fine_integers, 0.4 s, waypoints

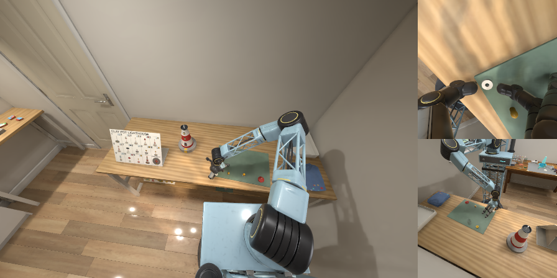R 512 162 19, 0 0 -100, 77 -64 0, 36, tips 0 -31 158, 30 125 157, 0 28 160, -30 125 157. Camera 16 206 1087, 63 2 -78, 3 -100 0
51198,16152,1932,28422,13329,-78,3621,0,-3101,15798,3034,12468,15690,0,2850,15989,-3034,12490,15653

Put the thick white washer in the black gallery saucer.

51229,16045,817,28423,13330,-78,3630,0,-3115,15739,3034,12513,15719,0,2793,16022,-3034,12462,15598
